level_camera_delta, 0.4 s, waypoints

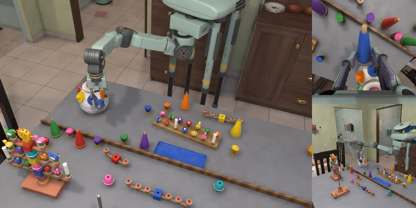R -248 893 1023, 0 100 -4, -99 0 -15, 41. Base. Camera 1085, 2 66 75, 100 -3 0

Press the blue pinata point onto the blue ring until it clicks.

R453517537505498501497 B500500500
